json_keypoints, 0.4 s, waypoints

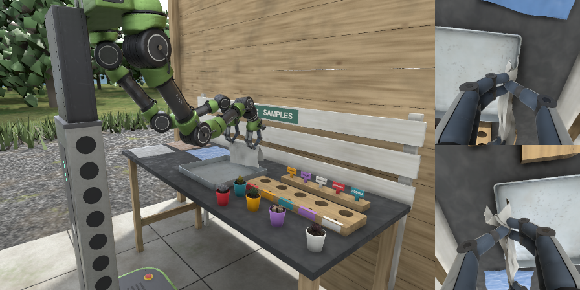R 684 -97 945, 1 0 -100, -100 0 -1, 0, tips 0 -6 142, 12 7 144, -12 7 144. L 683 81 945, 0 0 -100, 100 1 0, 0, tips 0 4 141, 12 -6 144, -12 -6 144. Base. Camera -296 -1133 1320, 57 79 -25, 81 -59 -1
{"right": {"points": [683.4, -97.8, 1065.4, 694.2, -97.5, 945.5, 674.2, -97.5, 945.4], "thumb": [0.0, -6.4, 141.7], "index": [11.5, 6.6, 144.2], "middle": [-11.5, 7.0, 144.2]}, "left": {"points": [683.1, 80.5, 1065.0, 693.2, 80.7, 945.0, 673.2, 80.4, 945.0], "thumb": [0.0, 4.3, 141.1], "index": [11.5, -6.2, 143.8], "middle": [-11.5, -5.8, 144.0]}, "base": [0.0, 0.0, 0.000]}

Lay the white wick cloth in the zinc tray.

{"right": {"points": [573.8, -99.4, 971.7, 625.9, -99.0, 863.1, 607.2, -99.2, 856.0], "thumb": [0.0, 14.3, 128.9], "index": [11.5, -11.1, 135.3], "middle": [-11.5, -11.6, 134.5]}, "left": {"points": [574.1, 79.0, 971.2, 625.2, 79.6, 862.2, 606.5, 79.5, 855.2], "thumb": [0.0, -15.6, 129.1], "index": [11.5, 11.1, 134.9], "middle": [-11.5, 11.4, 135.3]}}
